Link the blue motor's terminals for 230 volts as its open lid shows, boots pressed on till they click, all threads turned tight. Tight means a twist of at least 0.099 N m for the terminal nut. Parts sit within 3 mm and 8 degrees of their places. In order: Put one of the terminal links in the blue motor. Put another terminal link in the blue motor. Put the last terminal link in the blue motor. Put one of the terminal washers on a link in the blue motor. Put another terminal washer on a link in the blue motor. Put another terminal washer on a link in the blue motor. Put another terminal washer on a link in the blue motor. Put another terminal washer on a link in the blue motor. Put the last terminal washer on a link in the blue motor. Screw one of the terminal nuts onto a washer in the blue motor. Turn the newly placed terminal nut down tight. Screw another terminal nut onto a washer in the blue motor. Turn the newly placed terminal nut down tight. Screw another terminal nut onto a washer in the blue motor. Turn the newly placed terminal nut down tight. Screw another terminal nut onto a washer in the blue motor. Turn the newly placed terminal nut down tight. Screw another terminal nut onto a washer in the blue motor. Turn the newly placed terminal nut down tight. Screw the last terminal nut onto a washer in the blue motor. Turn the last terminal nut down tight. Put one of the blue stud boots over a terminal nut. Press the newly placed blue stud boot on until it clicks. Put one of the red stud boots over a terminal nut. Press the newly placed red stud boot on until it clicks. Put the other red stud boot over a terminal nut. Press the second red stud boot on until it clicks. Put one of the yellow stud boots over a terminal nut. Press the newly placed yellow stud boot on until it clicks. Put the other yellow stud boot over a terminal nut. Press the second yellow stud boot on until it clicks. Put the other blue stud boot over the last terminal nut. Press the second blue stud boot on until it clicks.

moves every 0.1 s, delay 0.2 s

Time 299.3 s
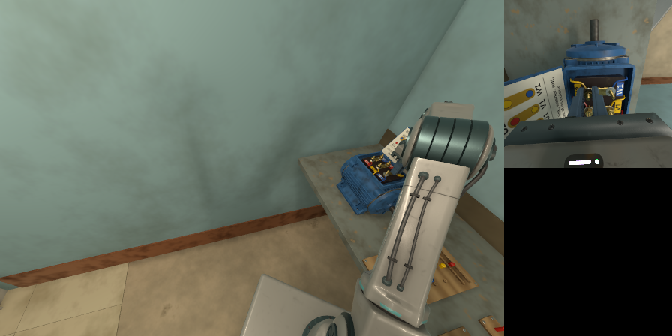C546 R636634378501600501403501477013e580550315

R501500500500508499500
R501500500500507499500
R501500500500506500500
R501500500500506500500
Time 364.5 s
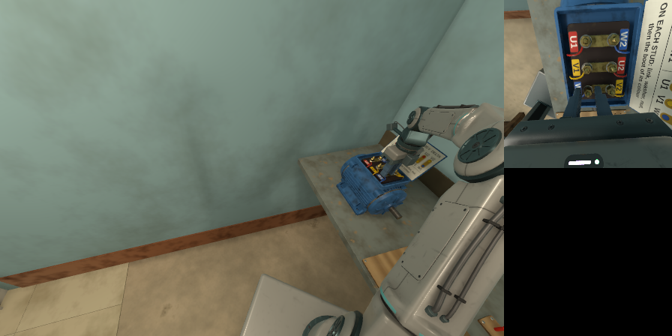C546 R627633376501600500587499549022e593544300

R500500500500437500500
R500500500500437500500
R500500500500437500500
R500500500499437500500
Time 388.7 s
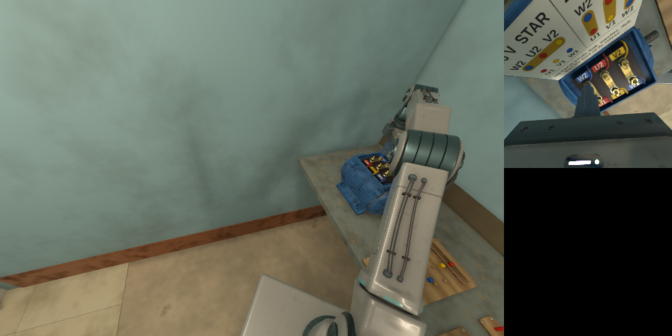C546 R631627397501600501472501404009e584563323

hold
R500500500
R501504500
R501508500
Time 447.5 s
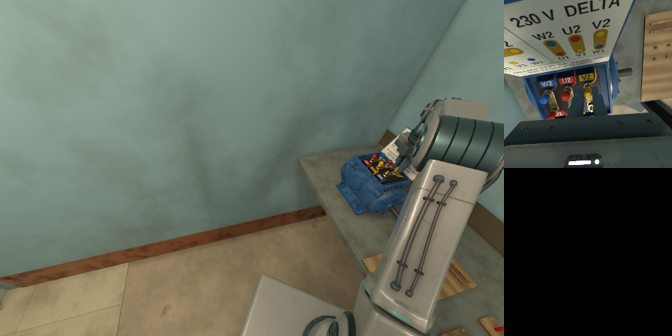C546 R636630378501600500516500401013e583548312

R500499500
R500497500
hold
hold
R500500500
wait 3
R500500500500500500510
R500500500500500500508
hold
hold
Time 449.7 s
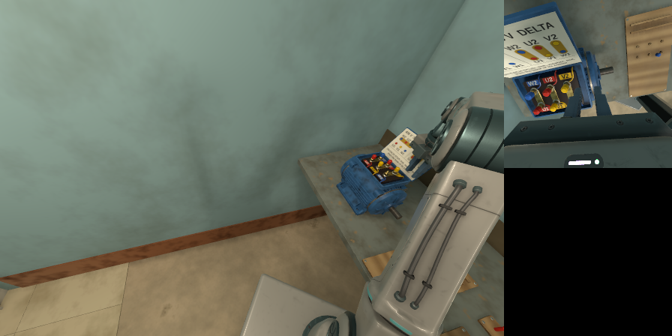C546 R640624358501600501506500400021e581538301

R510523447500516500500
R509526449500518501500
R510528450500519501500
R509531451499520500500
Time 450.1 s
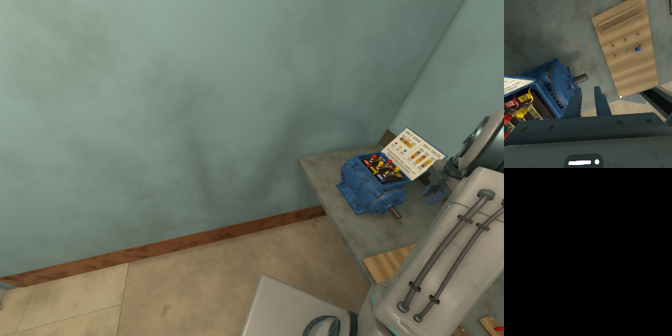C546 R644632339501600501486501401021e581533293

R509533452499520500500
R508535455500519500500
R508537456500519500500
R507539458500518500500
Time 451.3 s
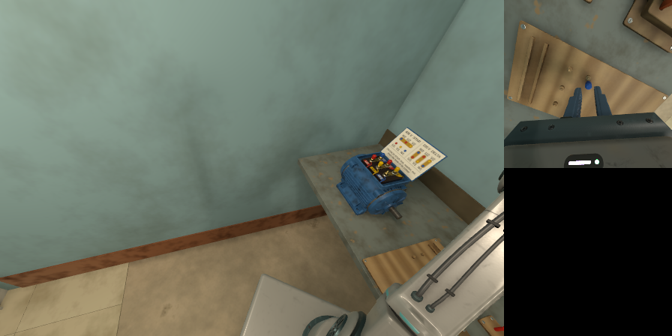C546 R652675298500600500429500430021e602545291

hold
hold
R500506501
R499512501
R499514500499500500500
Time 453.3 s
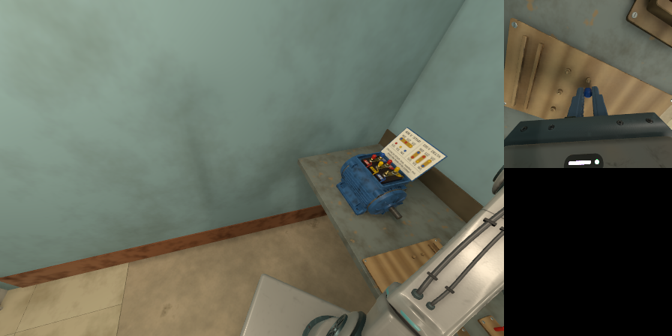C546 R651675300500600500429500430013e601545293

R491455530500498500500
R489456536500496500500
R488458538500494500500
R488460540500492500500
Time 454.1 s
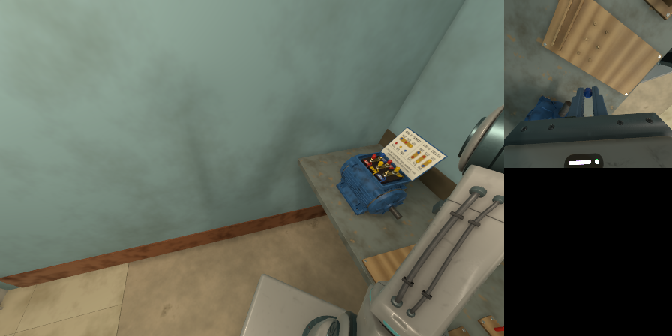C546 R642641328501600500440501420013e578533294

R485470548500488500500
R484474549500488500500
R484477550500489500500
R484481551500489500500
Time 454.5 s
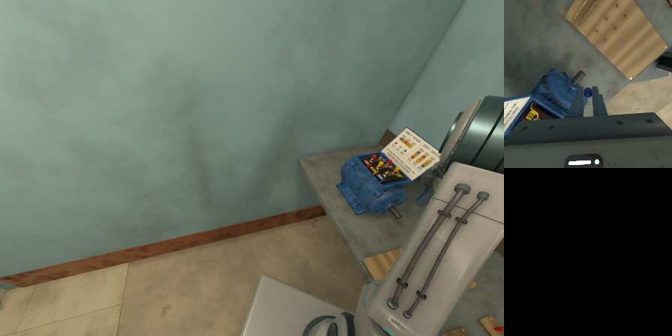C546 R636629348501600500454500411013e573533298

R484486552500490500500
R486495546500491500500
R488503539501493500500
R492508526501495500500
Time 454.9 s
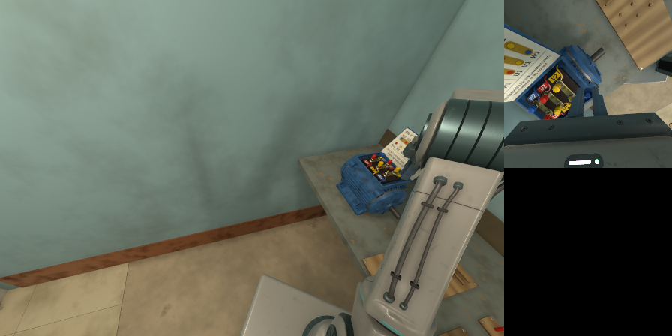C546 R629623368501600499468500405013e572539306

R495510516501497500500
R498507507
hold
R500500500
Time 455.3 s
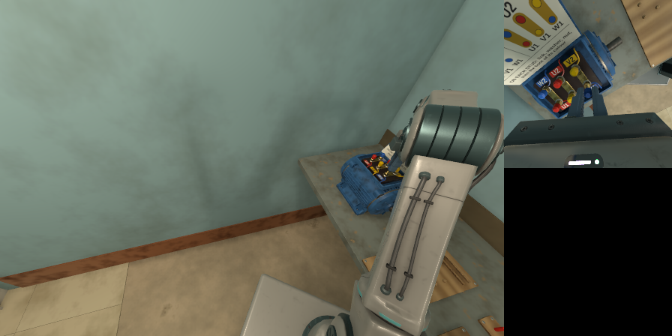C546 R626626376501600500473500404013e573543310

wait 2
R500502499
R500504499500500501500
R500505499
R501505500
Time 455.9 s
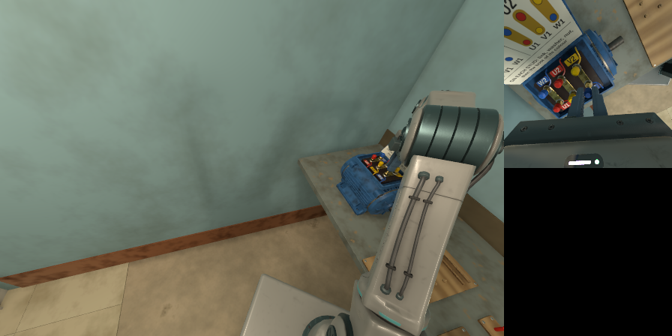C546 R626627376501600500473501404013e573543311

R501505500
R500505500
R500505499
R500504499
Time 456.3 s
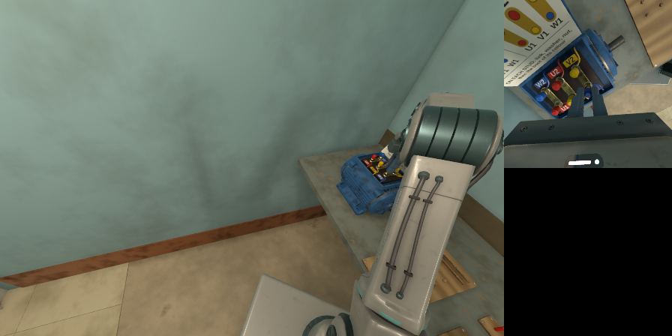C546 R627629376500600500473500404013e574543311

R500502500
hold
hold
R500501500500500500510
R500501500500500500507
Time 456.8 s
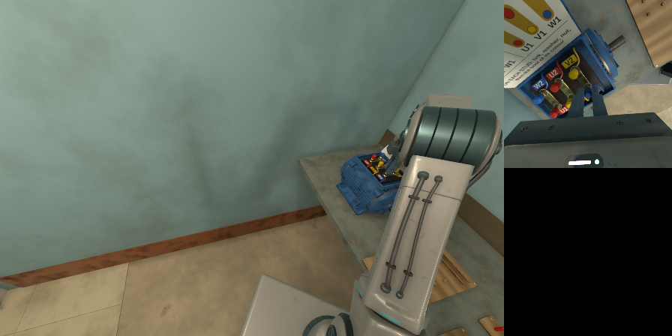C546 R627630376500600500473500404013e574544311

hold
hold
R500497500
R500492500
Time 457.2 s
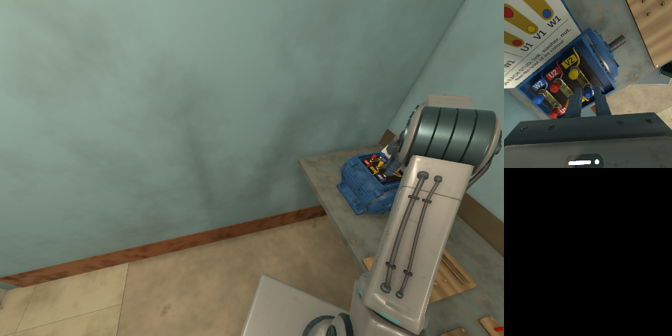C546 R627630376500600500473500404020e574544311

R500489500
R500490500
R500493500
hold
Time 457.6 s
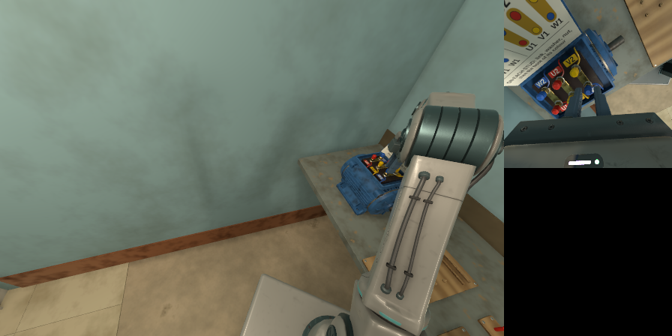C546 R627627376500600500472501404020e573543311

hold
R501500500500500500480
hold
hold
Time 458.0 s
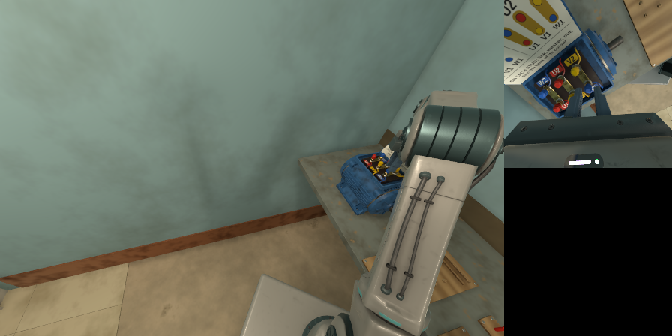C546 R627626376500600500473500404006e573543310

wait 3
R500504499
R500509499
R500512500
R500513500
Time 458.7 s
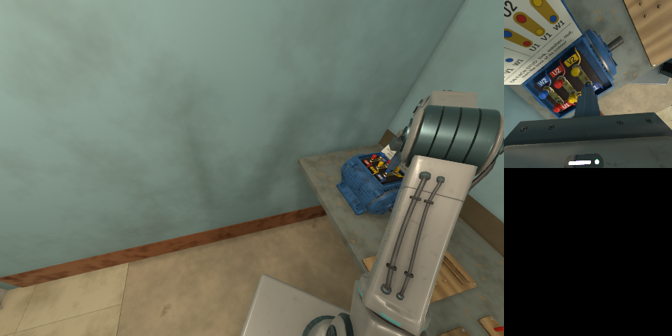C546 R627627376501600500473501404000e573543311

R499517500
R499521500
R499522500
hold
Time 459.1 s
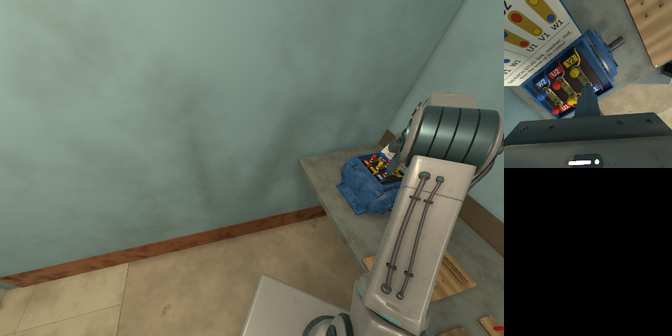C546 R627627376501600502473502404000e574543311

hold
R499515500
R499508500
R500503500
R499498500499500500521
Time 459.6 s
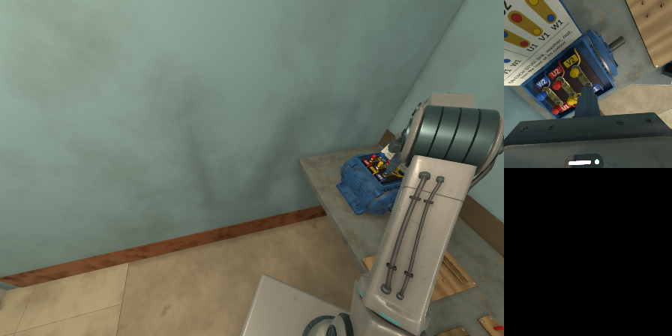C546 R627627376501600502473502404000e574543311

R499497500499500500500
hold
hold
R501501501
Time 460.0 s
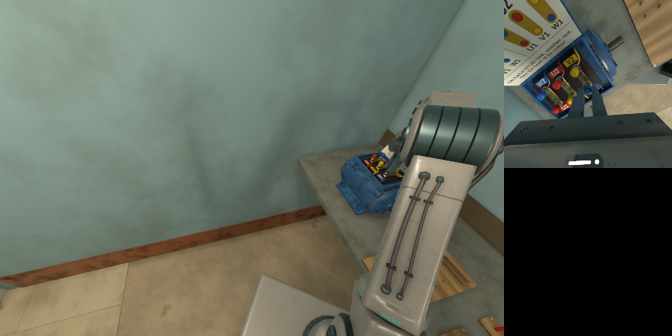C546 R626626376501600500473500404021e573543310

R500504500
R500508500
R500509500
R500507500
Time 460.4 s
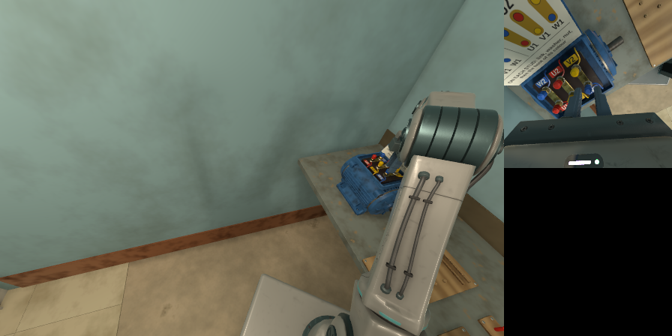C546 R627628376501600500472500404021e573543311

R500504500
hold
hold
R500500500500500500479
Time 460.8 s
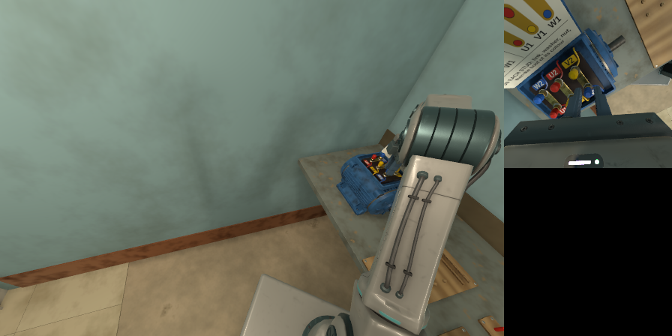C546 R627630376501600500473500404021e574544311

hold
hold
hold
hold
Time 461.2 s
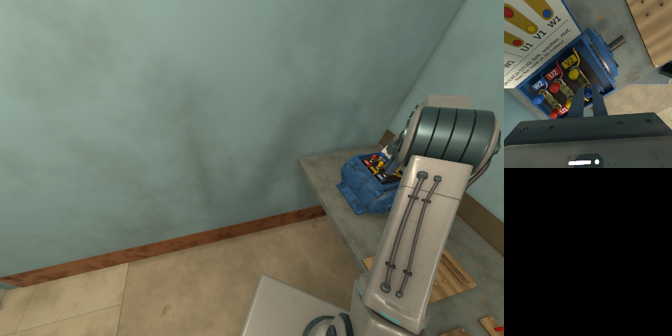C546 R626630376501600500473500404013e574544311

R500498500
R500497500
hold
hold
R500500500
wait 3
R500500500500500500510
R500500500500500500508
hold
R500500499
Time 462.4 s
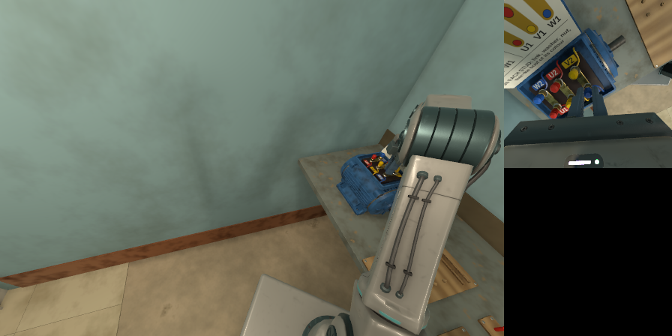C546 R627630376501600500473500404023e574544311

hold
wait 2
R500493500
R500484501
R499474502
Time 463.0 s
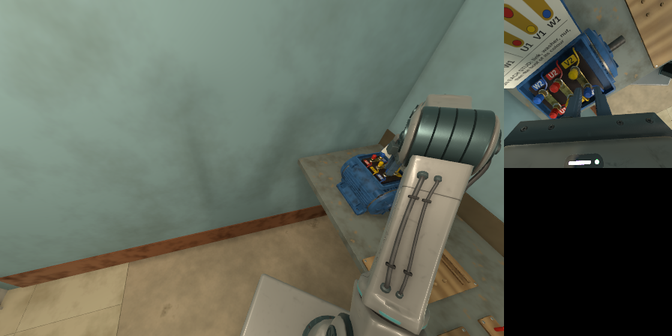C546 R627630376501600500473500404021e574544311

R498468504500498500540
R496462509500492500540
R493460513500485501540
R491465515500476501540
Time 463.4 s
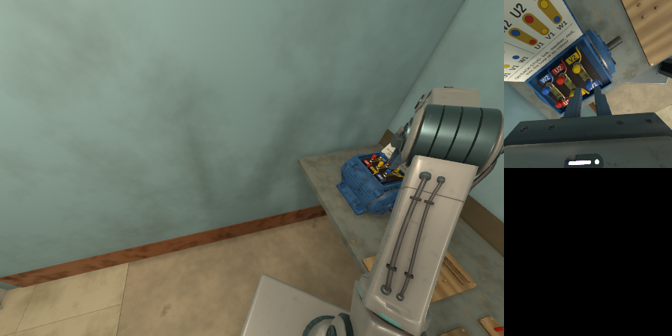C546 R626619377501600500475500403044e573542309

R491473516500470501540
R493482513500471500513
R495489510500478500500
R497495505500488500500
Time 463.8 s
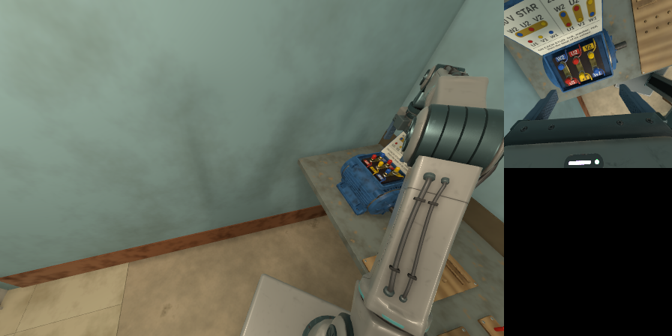C546 R623605383500600500509500400110e574543310

hold
hold
hold
hold
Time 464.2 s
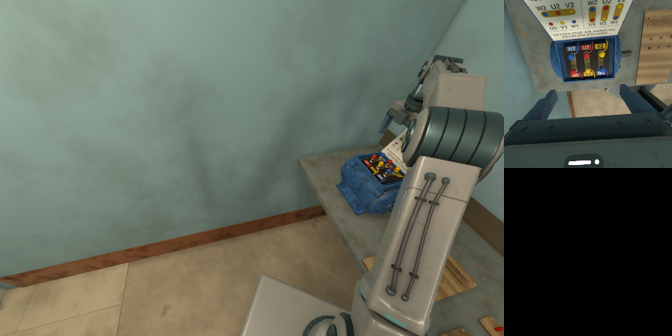C546 R622603385500600500525500403110e575543311

hold
hold
hold
hold
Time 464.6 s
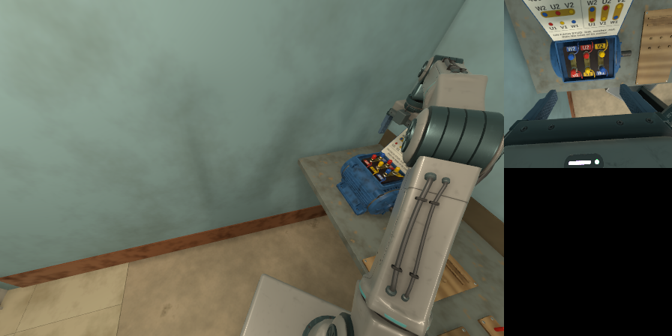C546 R622603385500600500524500403110e575543311

hold
hold
hold
hold
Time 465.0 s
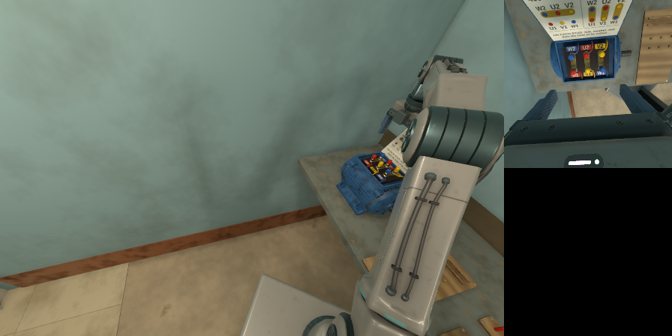C546 R622603385500600500524500403110e575543311

done
